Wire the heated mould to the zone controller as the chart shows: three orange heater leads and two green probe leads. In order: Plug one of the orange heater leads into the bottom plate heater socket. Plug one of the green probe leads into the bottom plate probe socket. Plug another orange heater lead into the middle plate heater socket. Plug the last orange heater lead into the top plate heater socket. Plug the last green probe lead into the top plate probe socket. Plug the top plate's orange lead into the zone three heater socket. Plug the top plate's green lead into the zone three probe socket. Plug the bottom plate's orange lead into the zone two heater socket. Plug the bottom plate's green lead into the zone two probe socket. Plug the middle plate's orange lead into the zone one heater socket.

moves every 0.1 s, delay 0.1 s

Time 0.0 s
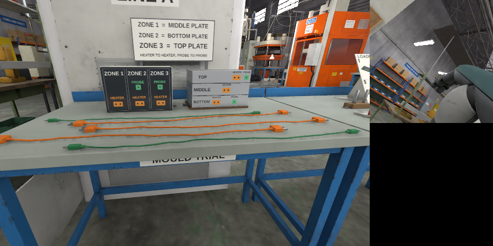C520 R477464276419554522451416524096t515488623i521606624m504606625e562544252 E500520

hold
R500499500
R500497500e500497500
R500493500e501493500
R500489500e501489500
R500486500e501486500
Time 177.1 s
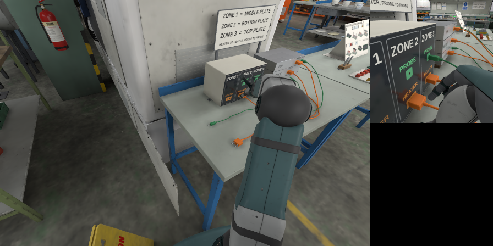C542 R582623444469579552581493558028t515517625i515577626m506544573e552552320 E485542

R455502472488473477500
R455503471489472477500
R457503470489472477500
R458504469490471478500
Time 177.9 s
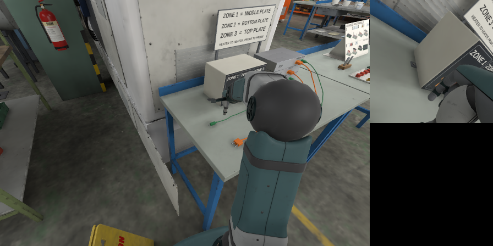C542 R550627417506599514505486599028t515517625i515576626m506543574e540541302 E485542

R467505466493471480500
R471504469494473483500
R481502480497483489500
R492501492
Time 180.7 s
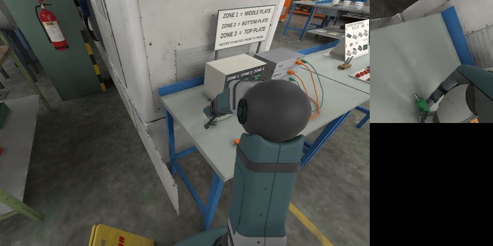C542 R538640409535592518453501588002t515535625i515562627m506543574e537541303 E485542

Rt501506498i502490497m500500498
Rt501508497m500500497
Rt501509497i502490497m500500497
Rm500500497
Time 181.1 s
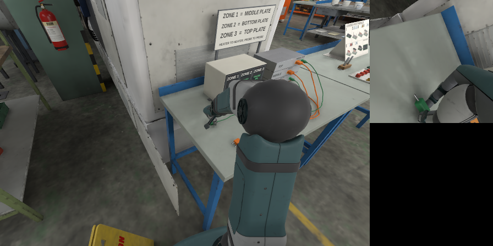C542 R538640409535592518453501588001t515536625i516560626m506543573e537541303 E485542

Rm500500497
hold
Rm500500497
R501502499499501501500
R502502500497507505500m500500497
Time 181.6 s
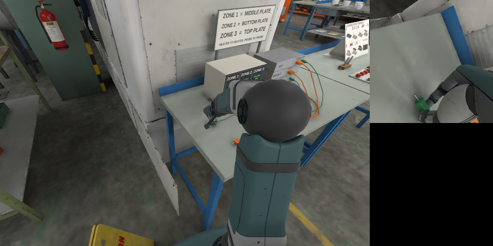C542 R538640409535592518453501588000t515536624i516560626m506544569e537541303 E485542

R503501501494514511500
R503501502494520515500t501507498m500501498
R504501501494523517500
R504502501496526519500
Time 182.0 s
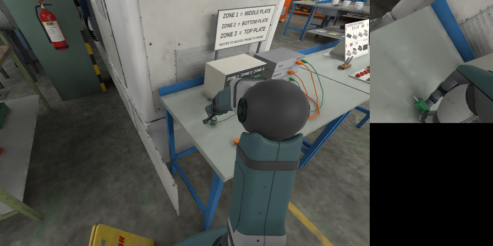C542 R539640409525597507469501595001t515536624i516559626m506544566e537541304 E485542

R505502500497529520500
R505502499500531521500
R505502499502532522500
R505502498504531522500
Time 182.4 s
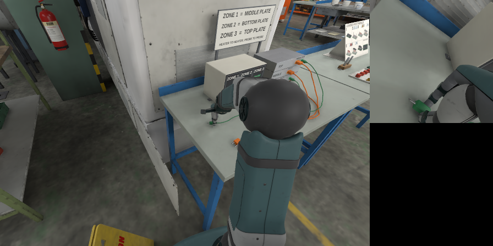C542 R539640409498600499507501600001t514535625i516558626m506545565e538542305 E485542

R505502497506530521500
R504502496509528521500
R504503496511526520500
R503503496512522519500t503509498i500492498m500500499
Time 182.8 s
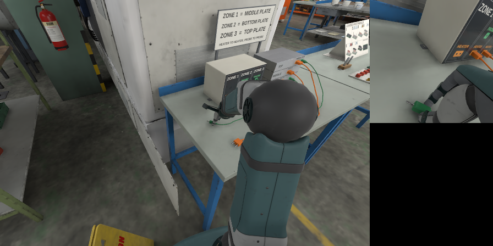C542 R539640409471594515547501588001t514535625i516558626m506545565e539540302 E485542

R502504496513519518500
R501504496514517516500
R502504496514514515500
R501504496514512514500
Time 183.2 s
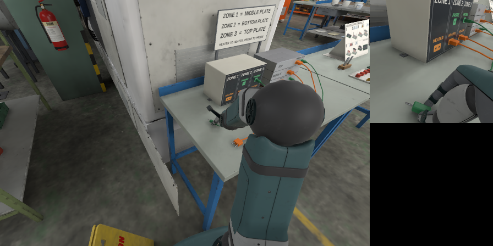C542 R540640408456580541569501572001t515536625i516559626m506545564e539540300 E485542

R501504497514510513500
R501504497513508511500
R501504498511506510500
R500502499507504506500
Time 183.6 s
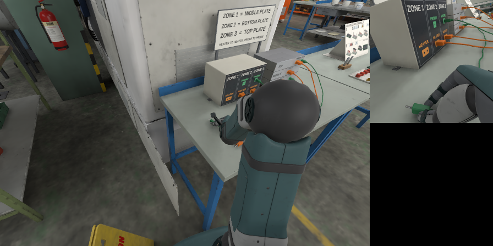C542 R540641408451561562579501562001t516536625i516559626m506545564e540541303 E485542

hold
R500501500
hold
Rt501511497i502490497
Rt501515495i502486495
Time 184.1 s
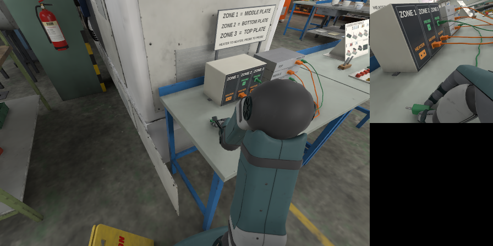C542 R540641408450554567580502559001t516536625i516559626m506545564e540542305 E485542

R501499500t501516495i502485495m500500499
R503491503
R507481506500501500500t501513496i502487496
R511472508500502500500t501508497i502491497m500500499
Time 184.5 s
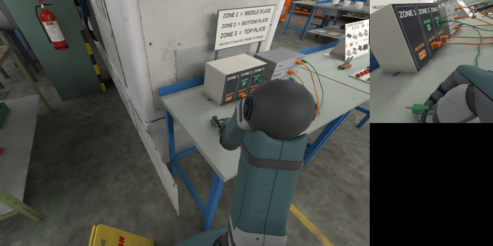C542 R540640408450555567581502559000t516536625i516559626m506545564e540541304 E485542

R515468512500503500500i501492497m501500500
R523468522498503498500m500500501
R532471532497503497500
R540477540495504495500
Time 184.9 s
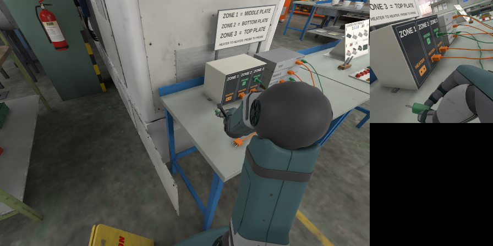C542 R547628414453556568583502556001t516536625i516559626m507545564e540539298 E485542

R545483542494504495500i501491498
R549486542494503494500t501510497i502490497
R552487540495503494500t501511497i502488497m500500499
R553488537495503495500t501512496i502487495
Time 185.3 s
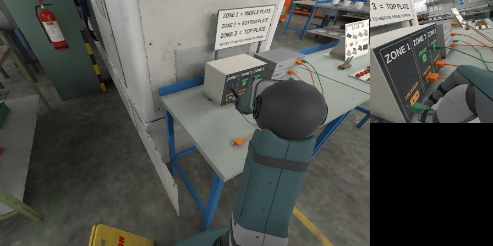C542 R564620431460564565585500552001t516536624i516559626m506545564e545543306 E485542

R551489533495503496500t501514496i502486495
R545490527495502496500t501515495i503485495
R536493520496502497500
R522496511i502485495m500500499
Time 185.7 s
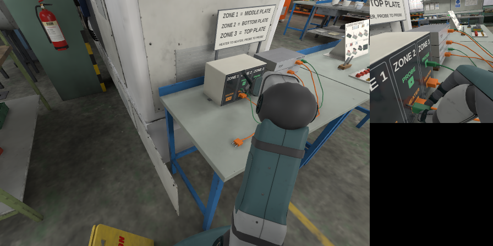C542 R583616444466572561587499549001t516536625i516559626m506545563e552550317 E485542

Rt500510497i501489496
Rt500507498i500492498
Rt500508498m500500501
Rm500500502
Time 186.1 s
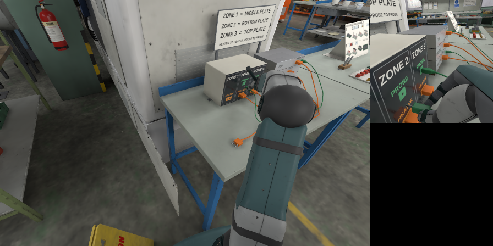C542 R589614447468573560587498548001t516536625i516559626m506545563e554552320 E485542

hold
R502500502499500501500
R504499507497501502500
R506498511495502504500
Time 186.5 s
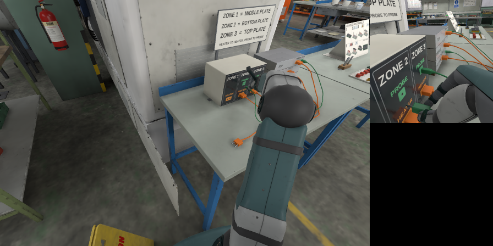C542 R589615448468573560588499548001t516536625i515559627m507545564e554553320 E485542

R507498512494502505500
R505499511495502504500
R500500509i502491497
R497500509500500500500
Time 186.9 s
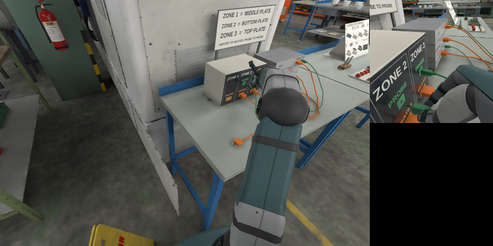C542 R591614452465576555589508546001t516536625i515559627m507545564e556557325 E485542

R498502509
R499503508500499500500
R498501506
R497499504t501509497
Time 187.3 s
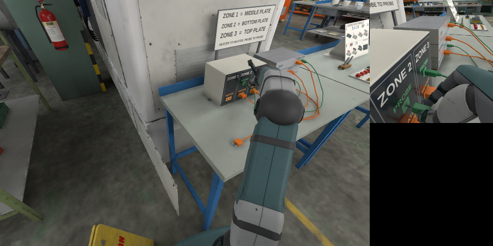C542 R591615455464576555588508546001t515536625i516559626m507545565e557560328 E485542

R498499502
Rt502510497i501490497
Rt502511496i501488496m500500499
Rt503512496i502487496
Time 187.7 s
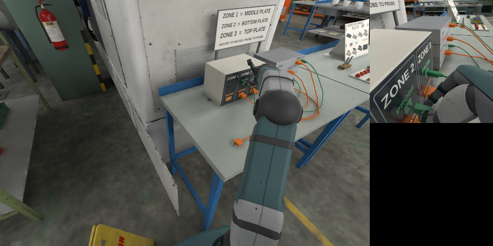C542 R590615456464575555588508547001t514536625i516559626m507545565e556561329 E485542

Rt503514495i502486495
Rt503515495i502485495m500500499
hold
hold
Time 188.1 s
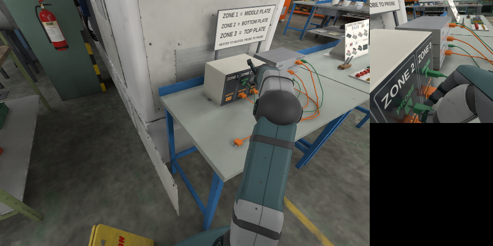C542 R590615456464575555588508547000t514537624i516559626m507545564e556561329 E485542

hold
R498500503t504517494i503482493
R497500504t505523491i505476490
R496500506500499500500t505524490i505475489
R496500506
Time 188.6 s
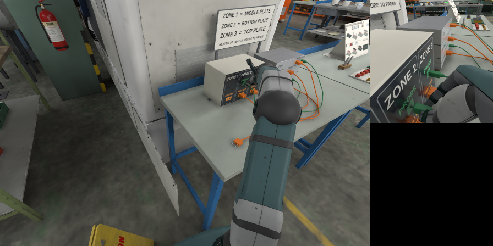C542 R589614457464575555588508547000t515537624i515559626m507545563e556561329 E485542

R496500506t505524490
R496500506501499500500
R495501506
R493501507
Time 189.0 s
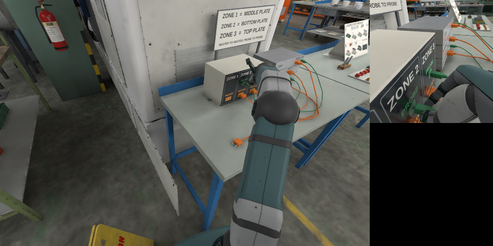C542 R589614459464575555588508547000t513537624i516559626m507545563e556562331 E485542

R493501507500499500500
hold
Rt506522491i505474488
hold
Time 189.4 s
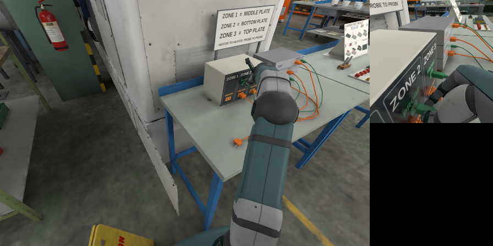C542 R588614459463576554587508548000t511538623i515559626m507545563e556563331 E485542

Rt505517494i503480492
R496502503t502506498i501493498
R498502500t501499500i500501500
Rt502496500i500502500
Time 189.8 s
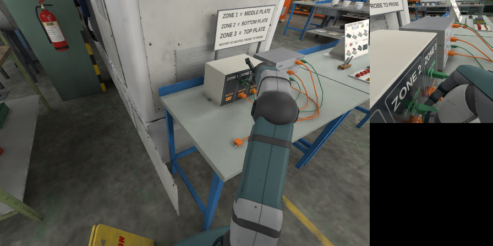C542 R588614459463575554588508548000t509538623i515561626m507545563e556563331 E485542

R500501499500500500500t501495500i499504499
R502502495500501500500t503491501i500506499m500498503
R505502491t503493501m500499503
R507502489500502500500t503496501i500502500m500499507
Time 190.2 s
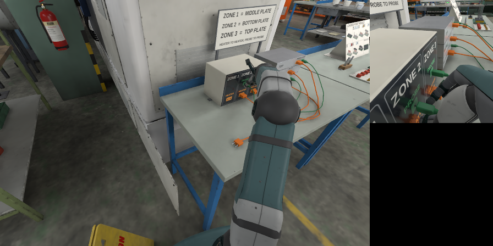C542 R589615457464575555588508547009t512531624i515566625m507544565e556562330 E485542

R507503489t502498500i500499500m500501505
R503502493m500500503
Rm500500502
Rt501500500i500499500m500500502
